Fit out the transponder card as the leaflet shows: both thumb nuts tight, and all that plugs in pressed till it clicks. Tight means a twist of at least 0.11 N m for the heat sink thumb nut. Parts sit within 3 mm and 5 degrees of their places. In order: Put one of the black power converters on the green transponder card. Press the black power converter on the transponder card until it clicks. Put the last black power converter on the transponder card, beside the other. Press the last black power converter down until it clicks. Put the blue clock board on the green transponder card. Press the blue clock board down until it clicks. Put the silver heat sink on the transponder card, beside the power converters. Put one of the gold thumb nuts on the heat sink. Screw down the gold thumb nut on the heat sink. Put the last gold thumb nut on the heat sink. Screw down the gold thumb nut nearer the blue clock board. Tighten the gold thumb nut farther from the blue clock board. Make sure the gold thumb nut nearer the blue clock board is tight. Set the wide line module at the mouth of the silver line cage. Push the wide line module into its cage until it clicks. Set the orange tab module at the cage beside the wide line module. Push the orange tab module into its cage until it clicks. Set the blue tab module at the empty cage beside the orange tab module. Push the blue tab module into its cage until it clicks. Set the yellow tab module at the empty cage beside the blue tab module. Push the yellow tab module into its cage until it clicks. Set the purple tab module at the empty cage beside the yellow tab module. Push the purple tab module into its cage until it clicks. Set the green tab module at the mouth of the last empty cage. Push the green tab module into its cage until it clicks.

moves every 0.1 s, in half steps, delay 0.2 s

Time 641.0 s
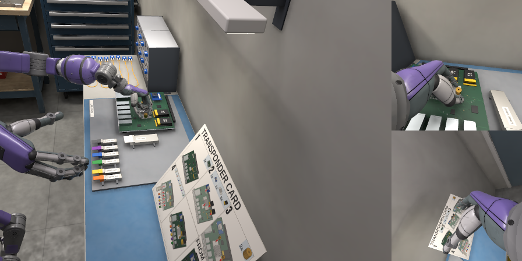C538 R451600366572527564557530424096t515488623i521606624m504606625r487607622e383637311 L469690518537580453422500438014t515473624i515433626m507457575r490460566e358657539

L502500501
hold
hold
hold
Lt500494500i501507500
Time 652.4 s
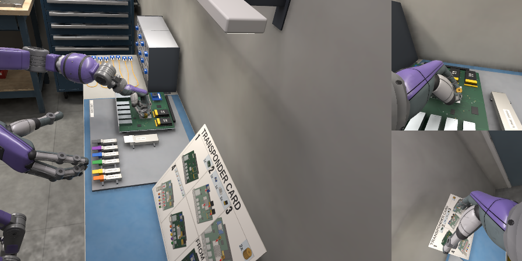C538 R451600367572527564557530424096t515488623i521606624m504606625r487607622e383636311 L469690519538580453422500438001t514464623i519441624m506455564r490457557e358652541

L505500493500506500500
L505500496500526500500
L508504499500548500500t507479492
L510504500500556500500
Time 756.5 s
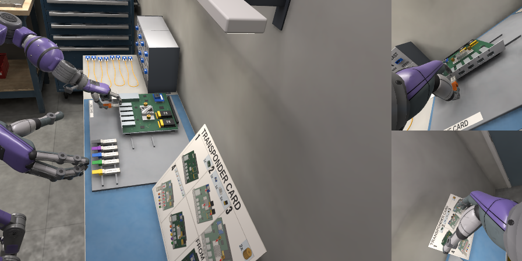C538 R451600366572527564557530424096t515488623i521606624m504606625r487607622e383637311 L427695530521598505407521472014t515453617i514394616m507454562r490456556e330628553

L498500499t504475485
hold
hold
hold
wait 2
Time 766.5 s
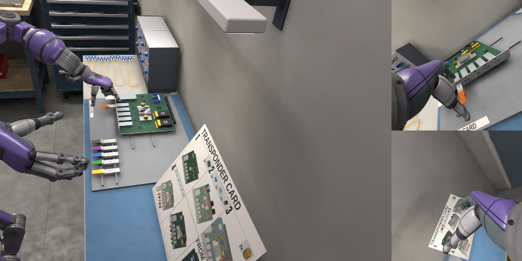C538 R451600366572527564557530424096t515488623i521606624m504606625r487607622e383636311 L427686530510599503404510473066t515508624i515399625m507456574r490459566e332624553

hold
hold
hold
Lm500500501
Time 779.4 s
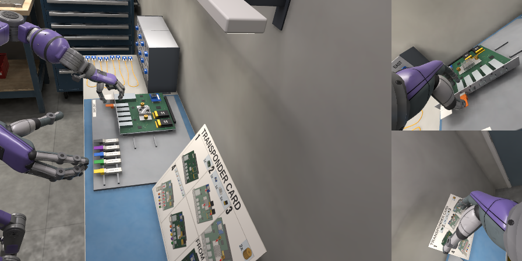C538 R451600366572527564557530424096t515488623i521606624m504606625r487607622e383637311 L433684532516599505406517470048t515485624i524422625m506422625r490460566e334628553

Le495528497
Le495528497
Le496530495
Le496532495
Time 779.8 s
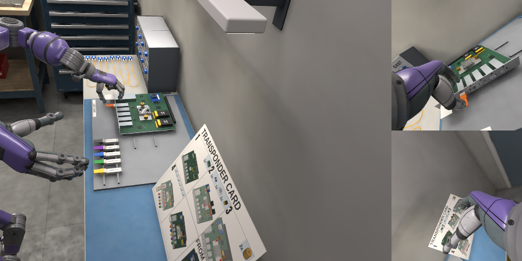C538 R451599366572526564557530424096t515488623i521606624m504606625r487607622e383636311 L433684531516599505406517470048t515485624i524422625m506422625r490460566e333634552

Le497534493
Le496538492
Le498542489
Le498548486
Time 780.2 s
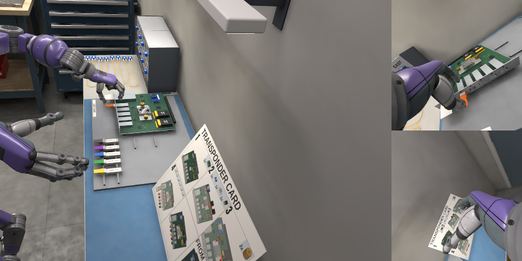C538 R451600366572527564557530424096t515488623i521606624m504606625r487607622e383637311 L433684532516599505406517470048t515485624i524422625m506422625r490460566e332641551

Le500552483
Le502558477
Le505564472
Le507568466
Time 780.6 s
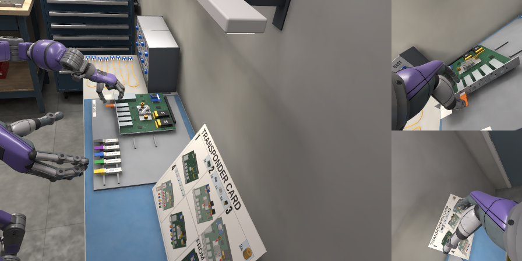C538 R451600366572527564557530424096t515488623i521606624m504606625r487607622e383637311 L433684531516599504406517470048t515485624i524422625m506422625r490460566e332653547

Le513574458
Le516572453
Le522572445
Le527570438
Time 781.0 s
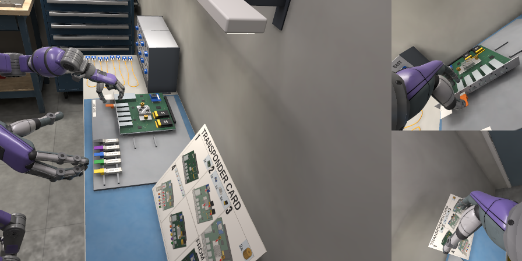C538 R451600366572527564557530424096t515488623i521606624m504606625r487607622e383637311 L433684532516599504406517470048t515485624i524422625m506422625r490460566e334668538

Le533566433
Le537560428
Le542552424
Le534536441
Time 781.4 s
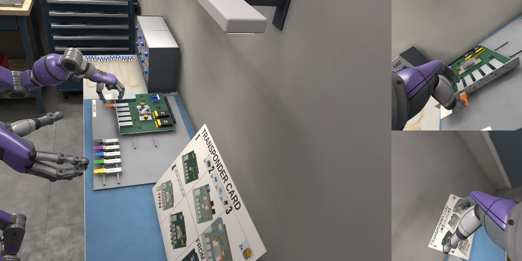C538 R451600366572527564557530424096t515488623i521606624m504606625r487607622e383636311 L433684532516599504406517470048t515485624i524422625m506422625r490460566e340682524

hold
hold
hold
hold
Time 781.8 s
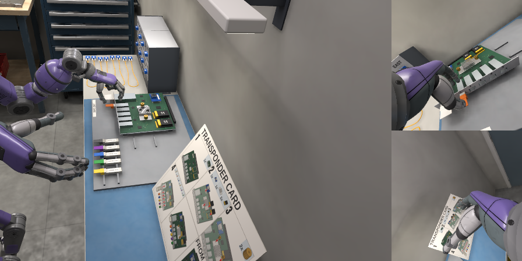C538 R451600366572527564557530424096t515488623i521606624m504606625r487607622e383637311 L433684531516599504406517470048t515485624i524422625m506422625r490460566e345687516

hold
Lt500502500i499497501m500502499
Lt500509501i497489502m499516491
Lt500519500i494480500m499528475
Lt500523499i494478498m500530460
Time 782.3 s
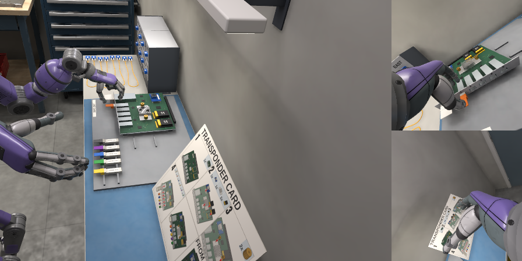C538 R451600366572527564557530424096t515488623i521606624m504606625r487607622e383637311 L433684531516599505406517470050t515487625i523417626m506427623r490460566e345687516

Lt500519498i497484497m499518461
Lm501507476
Li497498499m501502492
Lm501500497
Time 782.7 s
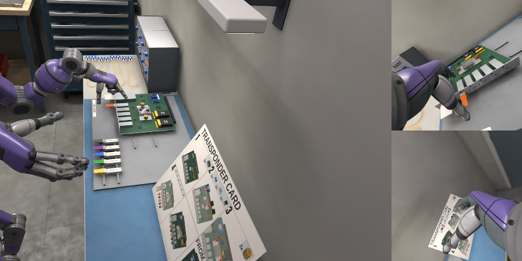C538 R451600366572527564557530424096t515488623i521606624m504606625r487607622e383637311 L433684531516599505406517470070t515511623i518395624m506456578r490460566e345687516

Lt500494501i498501500m500500498
L503490490503510502500t500488501i499507501
L504476473509522504500t500484501i500512501
L509474443517536507500t500487500i500511500
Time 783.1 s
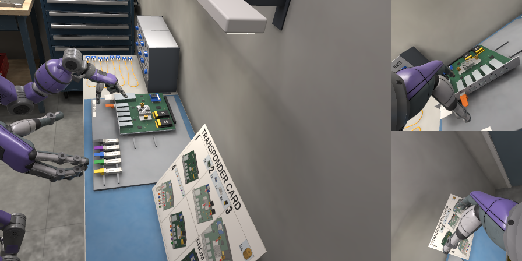C538 R451600366572527564557530424096t515488623i521606624m504606625r487607622e383637311 L433683531516599505405517473063t515506624i515398625m506457575r490460566e345686517

L515480413523552509500t500488500i500507499
L517490397525560506500t500486500i500508499
L516498391528562502500t500485500i500512500
L516502391527562500500t500488500i500513500e527496490
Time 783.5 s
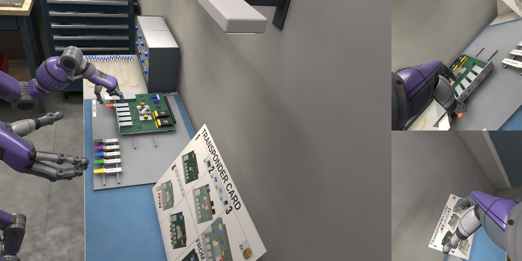C538 R451600366572527564557530424096t515488623i521606624m504606625r487607622e383636311 L436679515515598516401513510040t515489624i515411625m506457575r490460566e350683520

L516500394527560497500t500491500i500512500
L515502393526560494500t500492500i500512500
L512502393524562490500t500493500i500512500
L511504398522560486500t500499499i500504499m500500499
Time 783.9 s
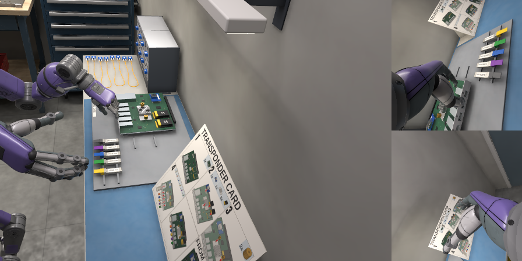C538 R451600366572527564557530424096t515488623i521606624m504606625r487607622e383636311 L439679491527592528417507555019t515476624i515427625m506457574r490460566e356682518

L512506400520558485500t500501500i500501500m500499500
L511514412518552486500t500501500i500501500
L508522427515546486500t501494499i501506499m500500499r500500499
L505530447510538485500t500499500i499500500m500501500r500500501
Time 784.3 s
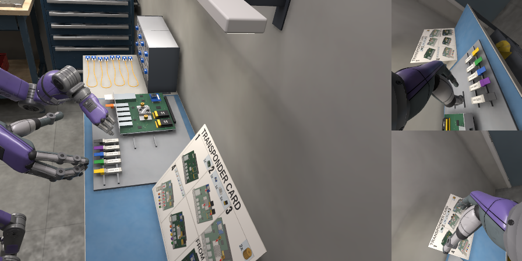C538 R451600366572527564557530424096t515488623i521606624m504606625r487607622e383636311 L443681470548584526449503586015t515474624i515432625m506456574r490460566e361681515

L504536466506532487500i499500500r500500501
L502532484503522492500t500496499i500504499m500500499r500500499e479510502
L499524494502514494500t500499500i500502500m500499500r500500499
L500514500502508497500t500496499i500503499
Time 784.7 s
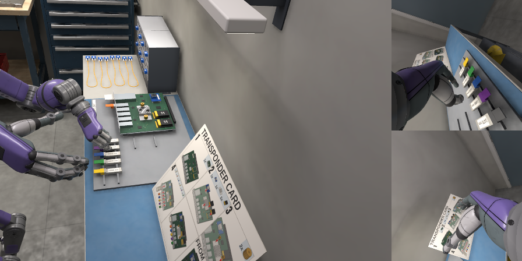C538 R451600366572527564557530424096t515488623i521606624m504606625r487607622e383637311 L444687461561578518471500596010t515471624i515435625m506457574r490460566e358683515

Lt500502501i500497501m500500501r500500501
Lt500499500i500501500
Lt501494499i501506499m500500498r500500498
Lt500501500i500499500m500500501r500500499
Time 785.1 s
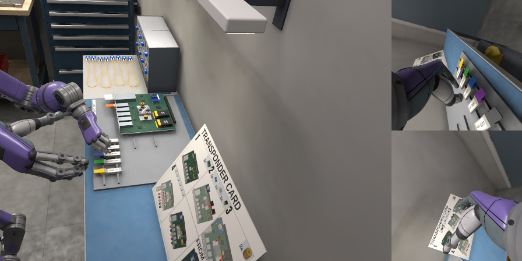C538 R451600366572527564557530424096t515488623i521606624m504606625r487607622e383637311 L444689461562576517474500597009t515470624i516435625m506457574r490460566e357683515

Li499498501m500500501r500500501
Lt499505501r500500501
Lr500500501
hold
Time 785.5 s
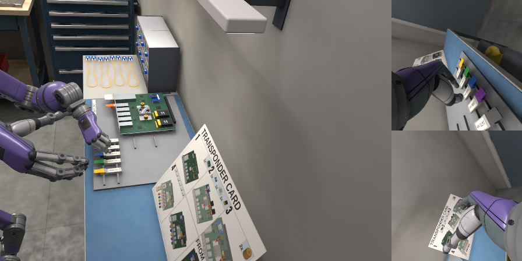C538 R451600366572527564557530424096t515488623i521606624m504606625r487607622e383637311 L444689461562576517474500597010t515471624i515435626m506457574r490460566e357683515

L500508500
L500516500500502500500
L498522499
L498522499500502500500
L500524500500502500500
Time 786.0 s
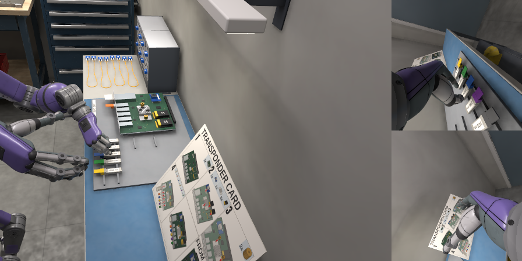C538 R451600366572527564557530424096t515488623i521606624m504606625r487607622e383637311 L444692461562577516475500597010t515471624i515435626m506457574r490460566e356683515

L500522500
L500516500
L500510500
L500506500
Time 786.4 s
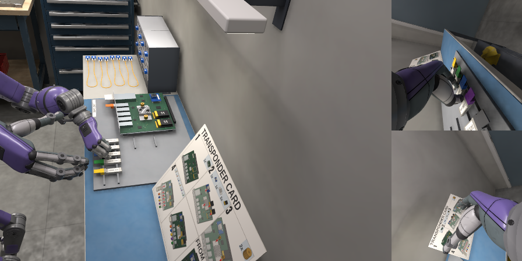C538 R451600366572527564557530424096t515488623i521606624m504606625r487607622e383637311 L444696461562577516476500597010t515471624i515435626m506457574r490460566e354684515

hold
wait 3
Lt501496500i501505500
Lt501495500
hold
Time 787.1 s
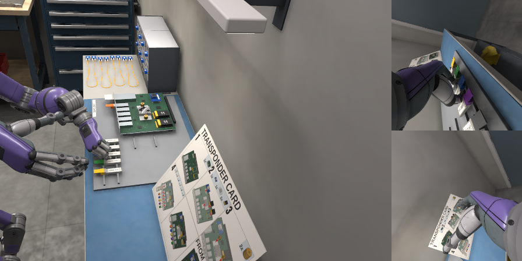C538 R451600366572527564557530424096t515488623i521606624m504606625r487607622e383637311 L444697461563576516476500597009t515471624i515436626m506457574r490460566e353685515

Lt501496499i501505498m500500499
Lt501491497i501510496m500500497r500500497
Lt501487496i502514495
L500492500t501490497i501509497m500500497r500500497
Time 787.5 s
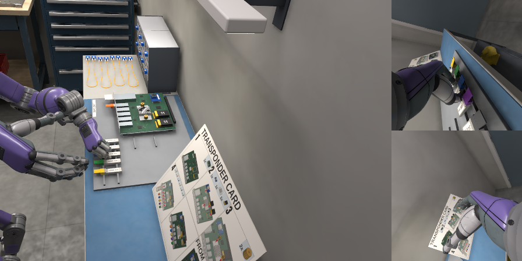C538 R451600366572527564557530424096t515488623i521606624m504606625r487607622e383637311 L444697461562577516476500597006t515469624i516439625m506456573r490460566e353685515

L500472500t501495499i501504499m500500497r500500497
L497448510m500500497r500500497
L488432534m500500497r500500497
L480436559m500500497r500499497
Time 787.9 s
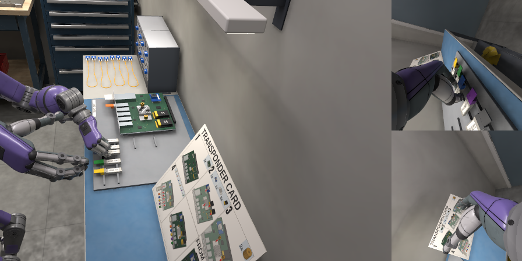C538 R451600366572527564557530424096t515488623i521606624m504606625r487607622e383637311 L443691462562576516476500597006t515469624i516439625m506456570r490460561e355683516

L471458585t500493498i500507498m500500497e462470557
L468482600t501491498i501508498m500500497r500499498
L465494605500498500500t501490497i501509497m500500497r500499498
L466498603t500491497
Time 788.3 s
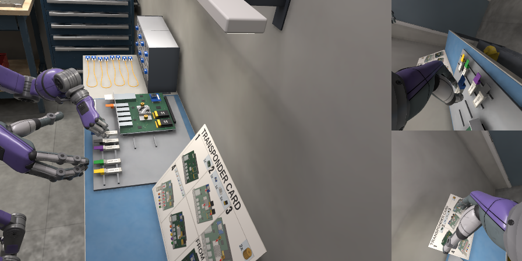C538 R451600366572527564557531424096t515488623i521606624m504606625r487607622e383637311 L438682479563576516476500597006t515468624i515439625m507456566r490459558e348676528

L465500605500498500500t500495498i500505498m500499498r500499499
L465502605i501505499m500499500e422458538
L466504603t501495499r500500501e429462528
L468512597500498500500m500500501
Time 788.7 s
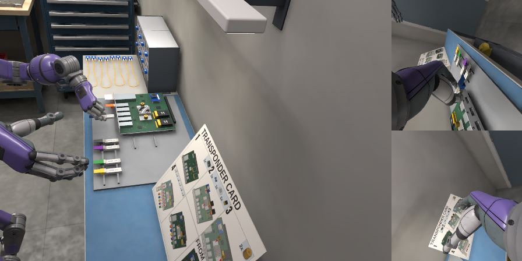C538 R451599366572526564557530424096t515488623i521606624m504606625r487607622e383637311 L430681501563576516475500597006t515469624i515439625m507455564r490458557e331667539

L471526582
L481536558
L494546530m500500501
L503544510
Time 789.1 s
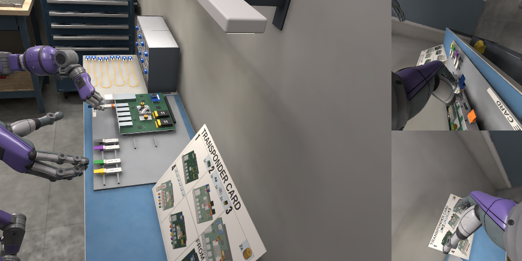C538 R451600366572526564557530424096t515488623i521606624m504606625r487607622e383637311 L424686519563576516474501597006t515469624i516439626m507455564r490458558e319662542

L510528503
L513514502
hold
hold
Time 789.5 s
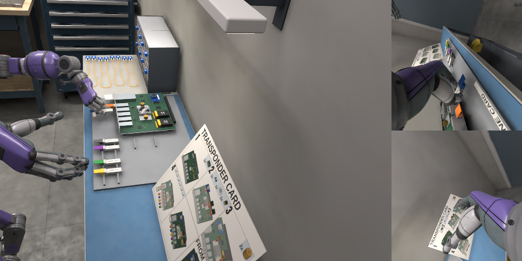C538 R451600366572527564557530424096t515488623i521606624m504606625r487607622e383637311 L426693521563576516474501597006t515469624i516439626m507455565r490458558e320665540

hold
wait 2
L503500502500498503500
L507498505502498504500
L508498503
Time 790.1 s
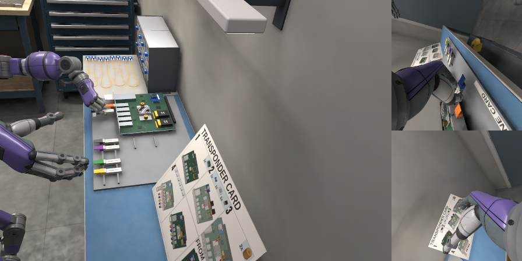C538 R451600366572527564557530424096t515488623i521606624m504606625r487607622e383637311 L426693521562576517474500596006t515469624i516439626m507455565r490458558e321665540

L506500502
L508502503
L510500503
L512500504
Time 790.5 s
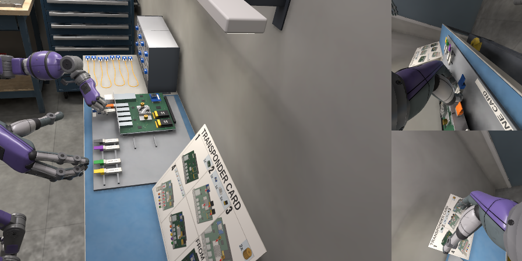C538 R451600366572527564557530424096t515488623i521606624m504606625r487607622e383637311 L428693522561577518473499596006t515468624i516439626m507455565r490458558e323665540

L509500504
Li501507498
L502500501t500493498i501508497m500500499
Lt500492498i501510497r500499499
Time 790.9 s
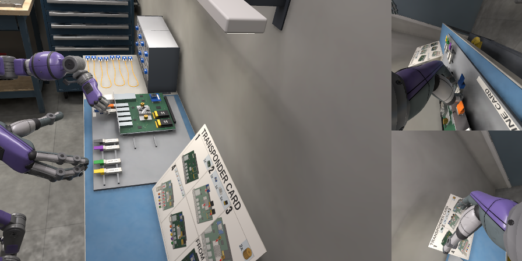C538 R451600366572527564557530424096t515488623i521606624m504606625r487607622e383637311 L430693522561577518473499596006t516468624i516439626m507455565r490458558e325665540

Lt500493498i501508497m500500498
Lt500496499i501506499m500500499
hold
Lm500500501r500501501
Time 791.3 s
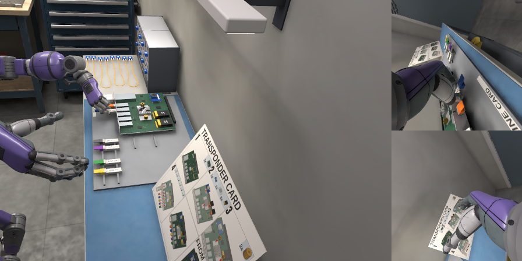C538 R451600366572527564557530424096t515488623i521606624m504606625r487607622e383637311 L430693522561577518473499596006t516468624i516439625m507455564r490457557e325665540

hold
L502500501
L508500503
L515500506
L520500507
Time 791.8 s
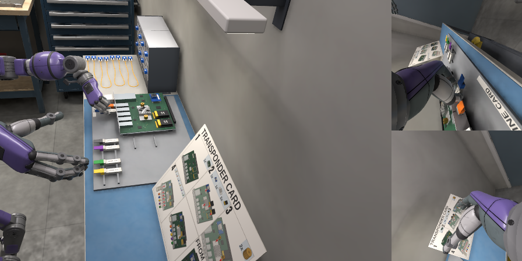C538 R451600366572527564557530424096t515488623i521606624m504606625r487607622e383637311 L430693522561577518473499596006t516468624i516439626m507455564r490458558e326665540

L518500506t500495499i501507498m500500501
L514502505t499496499i500506498
L511500505500500500500t499494498i501508497
Lt498493498i501509497m500500499r500500499
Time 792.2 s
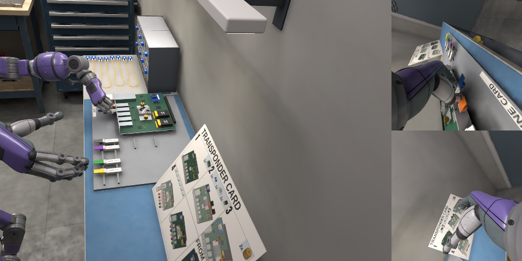C538 R451600366572527564557530424096t515488623i521606624m504606625r487607622e383637311 L434693523561577518473499596006t517468624i516439626m507455565r490458558e329666540

Lt498492498i502510497r500499499
Lt497491497i502512496m500500498
Lt497489497i502513496r500499499
Lt498491498i501511497
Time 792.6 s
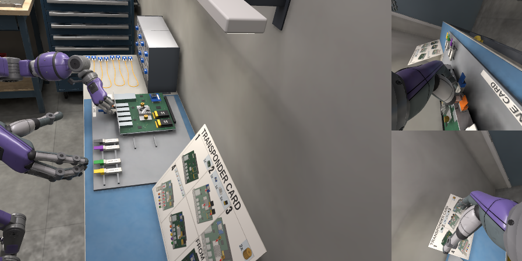C538 R451600366572526564557530424096t515488623i521606624m504606625r487607622e383637311 L434693523560578518473499596005t518467624i516439626m507455563r490457556e330666540

Lt499497499i500504499m500500501
Lt500501500i500499500r500501501
Lt500502500i500499500
Lt499503500i500498500
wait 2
Lt498504501
Lt497504501
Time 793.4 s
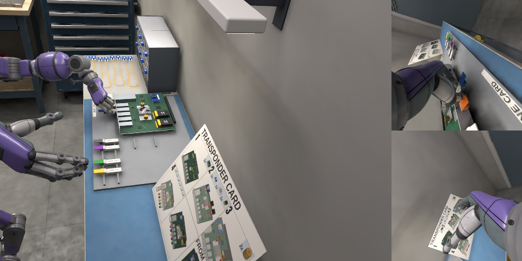C538 R451600366572526564557530424096t515488623i521606624m504606625r487607622e383637311 L435692523561577518473499596007t519468624i516436626m507455564r490458557e330666540

Lt497505501
hold
Lt496505501
Lt496506501
L503496502
L503488502t496506501
L502474504t495506501
L499466502
L498466499t500501500m500501502r500500501
